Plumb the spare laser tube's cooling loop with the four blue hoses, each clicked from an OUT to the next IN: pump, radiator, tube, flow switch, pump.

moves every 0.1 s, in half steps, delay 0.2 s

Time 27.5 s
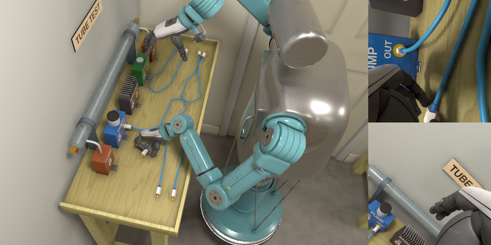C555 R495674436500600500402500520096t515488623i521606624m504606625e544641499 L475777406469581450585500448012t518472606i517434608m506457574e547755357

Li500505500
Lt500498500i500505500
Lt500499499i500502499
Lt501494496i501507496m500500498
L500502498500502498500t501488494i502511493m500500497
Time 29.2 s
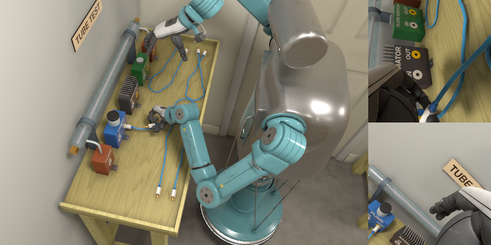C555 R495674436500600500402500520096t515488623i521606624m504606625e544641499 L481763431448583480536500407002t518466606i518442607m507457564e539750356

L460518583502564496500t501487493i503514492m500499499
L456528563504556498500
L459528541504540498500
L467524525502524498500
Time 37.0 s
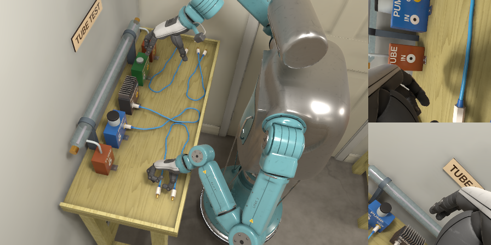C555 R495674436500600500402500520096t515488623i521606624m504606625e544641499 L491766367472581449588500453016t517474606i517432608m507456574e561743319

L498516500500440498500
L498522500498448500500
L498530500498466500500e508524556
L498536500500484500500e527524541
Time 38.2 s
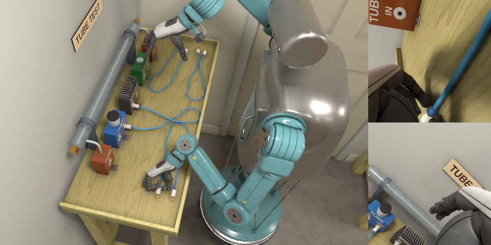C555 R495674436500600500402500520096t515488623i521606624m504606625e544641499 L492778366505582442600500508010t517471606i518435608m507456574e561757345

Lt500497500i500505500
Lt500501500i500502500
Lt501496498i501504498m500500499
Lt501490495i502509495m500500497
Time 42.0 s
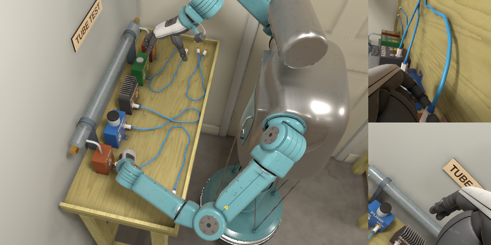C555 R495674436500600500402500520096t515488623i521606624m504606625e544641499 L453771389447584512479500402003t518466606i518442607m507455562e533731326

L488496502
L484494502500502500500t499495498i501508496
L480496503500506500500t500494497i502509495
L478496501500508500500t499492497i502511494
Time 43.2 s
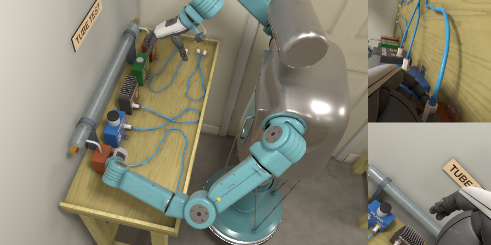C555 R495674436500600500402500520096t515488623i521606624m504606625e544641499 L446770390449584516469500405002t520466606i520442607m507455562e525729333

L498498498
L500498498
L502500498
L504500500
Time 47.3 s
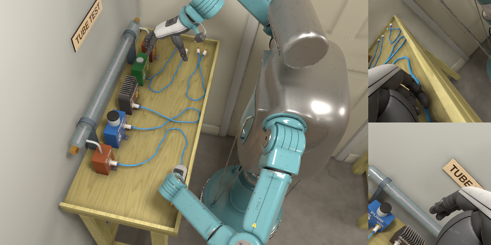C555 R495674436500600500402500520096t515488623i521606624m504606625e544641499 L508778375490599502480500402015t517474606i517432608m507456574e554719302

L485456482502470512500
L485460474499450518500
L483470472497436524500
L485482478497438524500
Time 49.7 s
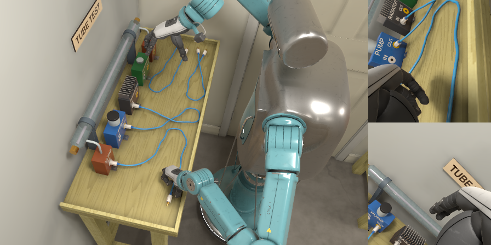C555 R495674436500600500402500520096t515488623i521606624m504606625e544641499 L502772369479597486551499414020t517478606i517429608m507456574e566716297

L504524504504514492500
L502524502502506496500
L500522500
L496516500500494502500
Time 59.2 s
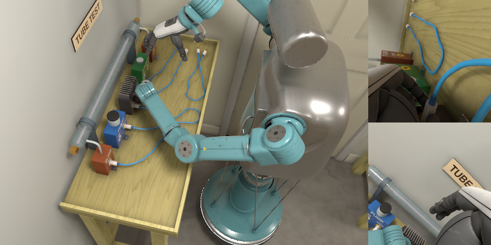C555 R495674436500600500402500520096t515488623i521606624m504606625e544641499 L463770473448584517469501405002t518465606i518442608m507455563e520729385

Ri495500500m501445471
Ri495500500m502450457
Rm502472461
hold
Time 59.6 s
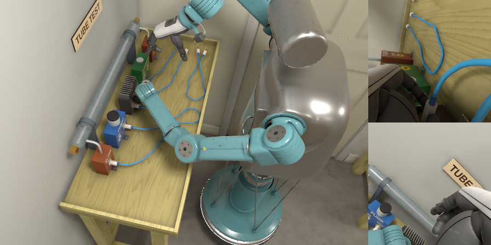C555 R495674436500600500402500520080t515488623i517605624m504560609e544641499 L463770473448584517469501405002t518465606i518442608m507455563e520729385

Rm500497492
Rm500499494
hold
hold
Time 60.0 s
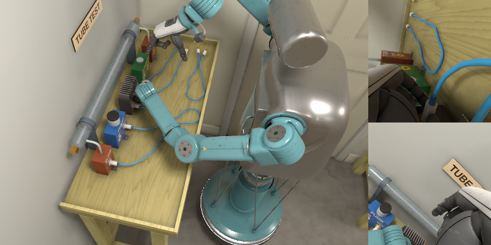C555 R495674436500600500402500520072t515488623i515605624m506543578e544641499 L463770473448584517469501405002t518465606i518442608m507455563e520729385

hold
hold
L500500500500500500500
hold
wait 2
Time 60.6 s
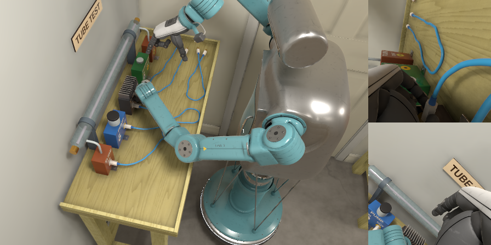C555 R495674436500600500402500520072t515488623i515605624m506543574e544641499 L463770473448584517469501405002t518465606i518442608m507455563e520729385

Rt500503501i500492502 L502500498t500492496i503511493
Rt500508502i500486502 L504500498500502500500t500497499i501504498
Rt500511501i500484497 L502502498t500501500i499500500
Rt500511501i500488494 L500500500t500501500i497499500
Rt500510498i500490487 L500496500t500502501i499498500
Rt500509493i501489485 L500490500t500503501i499498499
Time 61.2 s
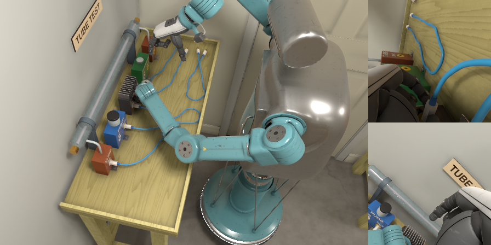C555 R495674436500600500402500520058t515495625i515592625m506543574e544641499 L463770473448584518469501405003t518466606i519441608m507455563e520729385

Rt500511487i501490489 L506480494500498500500t499506500i499494499m500500502
Rt500511484i501490494 L516468484t499507500i499491499m500501506
Rt501511488i501491499 L533454465500494496500i499493500m500502507
Rt501512493i501495500 L544446445498490492500t500502500i500497500m500501507
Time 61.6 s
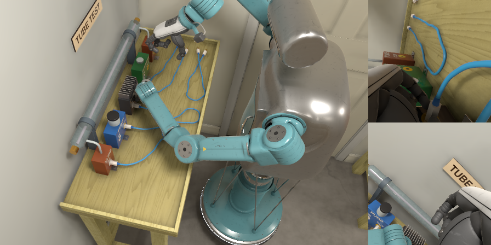C555 R495674436500600500402500520039t516507621i516578611m506543574e544641499 L464769473448584518469501405007t518469607i518439608m507455563e519729384

Rt501510497i500497500 L544446421498484490500m499500506
Rt500502499i501496499m500500499 L537450403498480486500
Rt500497500i500499500m500501500 L529462389495476482500
Rt500499500 L518470381495472482500m500500501
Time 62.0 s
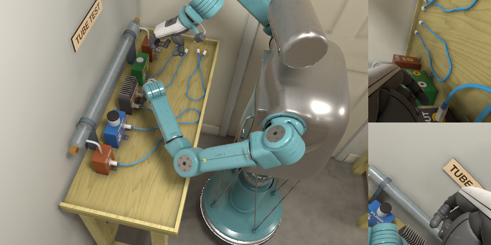C555 R495674436500600500402500520019t517522607i517569608m506543574e544641499 L472757461451586513476501403016t517475607i517431607m507457571e519732371

Rt500503500m500500501 L514472378497472480500
L512474376499472480500
Rt500503499i500496498m500500499 L512474376499472480500
Rt501507498i502491497m500500497 L512474376499472480500
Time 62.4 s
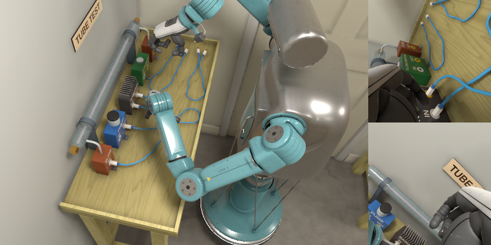C555 R495674436500600500402500520019t517522606i517568608m506544574e544641499 L477750436460592503495501400015t517474607i517431607m506457574e521733352

Rt501501500i500501500m501500500 L512474376501472480500
Rt500500501m500500501 L512474374501470480500
L512474374503470480500
L512474376505472480500e552470416
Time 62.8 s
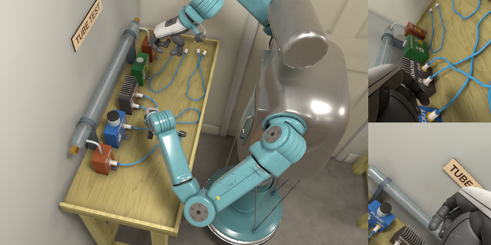C555 R495674436500600500402500520010t517528605i518563606m506544573e544641499 L480745410473596497515501401015t517474607i517431607m506457574e527730333

L512474376505472480500
L512474376505472480500
L512474380505472482500
L511476392506474484500
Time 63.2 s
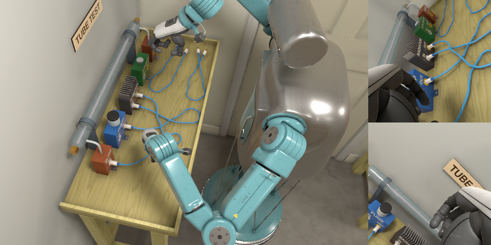C555 R495674436500600500402500520015t517526607i517568607m506544574e544641499 L484739383487599496536501407015t517474607i517431607m506457574e538724314

L508482422506482490500e547470463
L505490452504490494500
L501496478
hold
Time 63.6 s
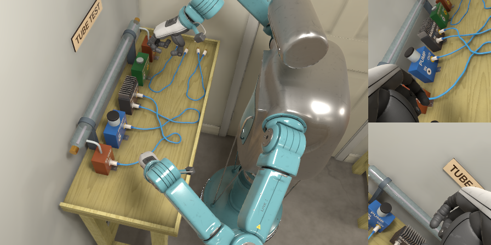C555 R495674436500600500402500520015t517526607i517568607m506544574e544641499 L487734361498600500552501415015t517474607i517431607m506457574e551714301

hold
hold
hold
R502504494496498498500
R504510486490498494500
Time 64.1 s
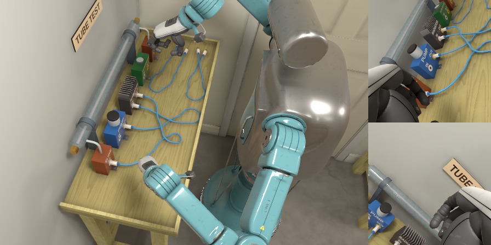C555 R495674436500600500402500520015t517526607i517568607m506544574e544641499 L487734358500600501553501415015t517474607i517431607m506457574e552714300

R507516478484496490500
R513522468478494487500
R519524457469494483500
R523524449461494477500
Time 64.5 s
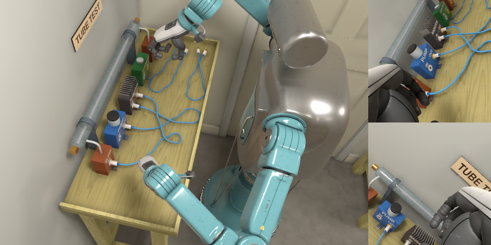C555 R497676432505599491402507517015t517526607i517568607m506544574e543643499 L487734358500600500553501415015t517474607i517431607m506457574e552714300

R528522443455494471500e480540517
R536516439449494466500
R542506435441496462500
R544492435435500454500
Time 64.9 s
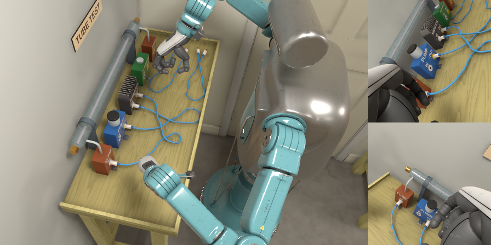C555 R503681419524590464404528508015t517526607i517568607m506544574e538651502 L487734359500600500553501415015t517474607i517431607m506457574e552713300

R542474441430502448500
R539456451428504442500e485580524
R531440465424508434500e489582524
R518422483422510426500e493594524
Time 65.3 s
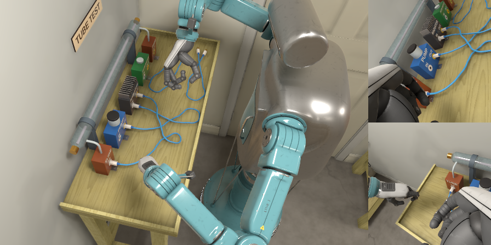C555 R512678406546557432417555490015t517526607i517568607m506544574e533665506 L487734359500600501553501415015t517474607i517431607m506457574e552713300

R496412506420512418500e499600522
R475406533419512412500
R450412562419514406500
R425426588419514402500
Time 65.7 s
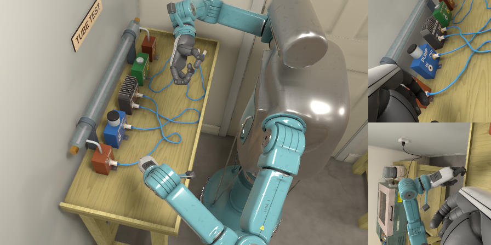C555 R515656402549474417456576451015t517526607i517568607m506544574e532683510 L487734358500600501553501415015t517474607i517431607m506457574e552714300

R401448617417512398500
R384480642417512394500
R375520660417510392500
R373560674415510394500
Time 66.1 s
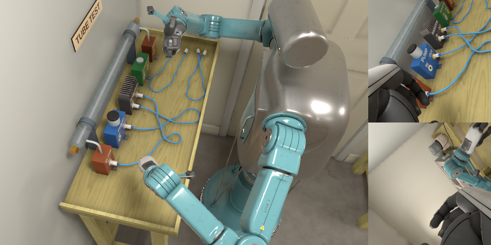C555 R499640420506418444494556417015t517526607i517568607m506544574e537706514 L487734359500600501553501415015t517474607i517431607m506457574e552713300

R379602682415512394500
R395640683415512396500
R419674680413514401500
R449702672413518403500
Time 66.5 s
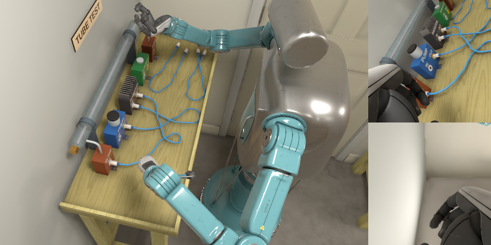C555 R467656464428430505506486401015t517526607i517568607m506544574e550728518 L487734358500600501553501415015t517474607i517431607m506457574e552713300

R481718661417522406500e594568501
R512708650427530416500
R536672639446540428500
R550624629464546441500e548526491
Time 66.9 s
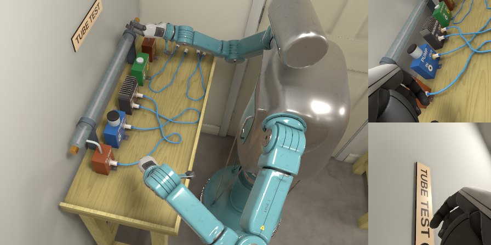C555 R458701501408506538466439428015t517526607i517568607m506544574e569743520 L487734359500600501553501415015t517474607i517431607m506457574e552714300

R558586620479548451500e530518487
R565566612487546456500e520514489
R573556604491544460500e516510492
R581550592491542462500e514510490
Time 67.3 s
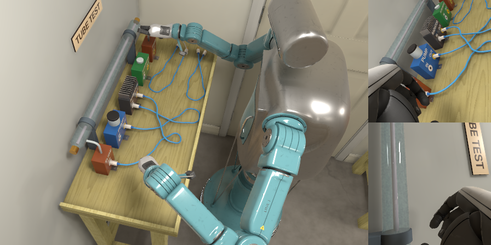C555 R470728528436551557424448461015t517526607i517568607m506544574e580749519 L487734358500600501553501415015t517474607i517431607m506457574e552714300

R584544580489540464500e512508490
R584542566487538466500e510506492
R582536556487534468500e508506494
R579532546489530472500e508506494
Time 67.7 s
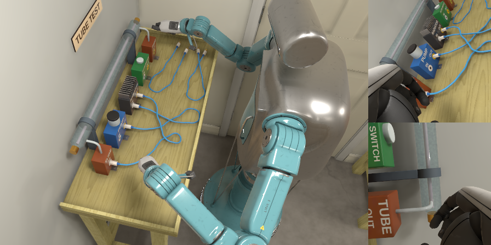C555 R488740547470569565405469489015t517526607i517568607m506544574e585752518 L487734358500600501553501415015t517474607i517431607m506457574e552714300

R575528536489528476500e508506496
R567522528489524478500e506504496
R557518520491520482500e504502496
R546514515494516484500e504502498
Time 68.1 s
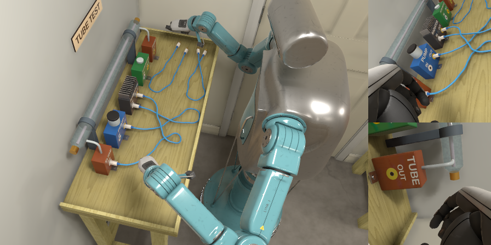C555 R506747556498578562401488512015t517526607i517568607m506544574e587753517 L487734359500600501553501415015t517474607i517431607m506457574e552714300

R536512509494512488500
R524508505496508492500
R514504504498506496500
hold
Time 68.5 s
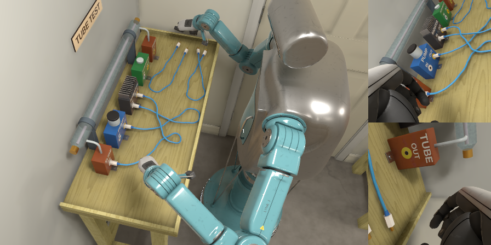C555 R516750559512581557403499522015t517526607i517568607m506544574e589753516 L487734359500600501553501415015t517474607i517431607m506457574e552714300

hold
hold
R492510504
R482524509
R470538513
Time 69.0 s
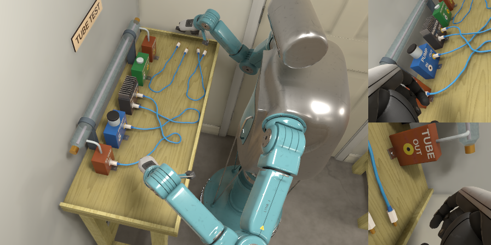C555 R517751559514581557403500524015t517526607i517568607m506544574e589754516 L487734359500600500553501415015t517474607i517431607m506457574e552714300

R462546517
R461550519
R465546519
R474534515500498500500
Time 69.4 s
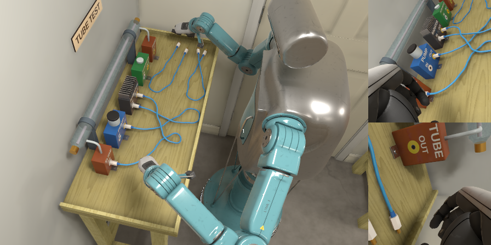C555 R511758562514581556403500525015t517526607i517568607m506544574e588754515 L487734359500600500553501415015t517474607i517431607m506457574e552714300

R484520508
R492510502500500500500
hold
R500500500
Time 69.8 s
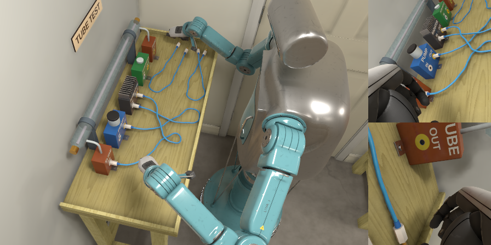C555 R506765565514581556403500524015t517526607i517568607m506544574e585753515 L487734359500600500553501415015t517474607i517431607m506457574e552714300

hold
R502502502
R502512502500502500500
R500526504500504500500
R500540506500506500500
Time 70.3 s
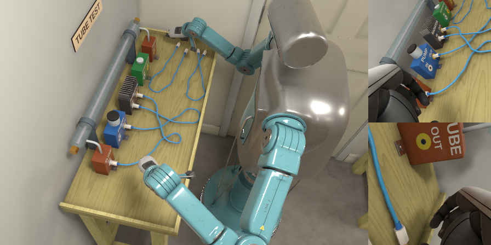C555 R505766565514581556403500524015t517526607i517568607m506544574e585753515 L487734359500600500553501415015t517474607i517431607m506457574e552714300

R500544506500506500500
R500538504500504502500
R500526502t501503500i500497500
R502516502500502500500t501505500i501495501
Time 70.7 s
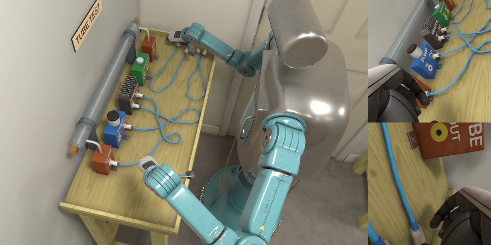C555 R506774566517581556404500528015t517526607i517568607m506544574e586754513 L487734359500600500553501415015t517474607i517431607m506457574e552714300

R502510500
R500506500i500495500
R500504500i500494500
R500504500t500501500
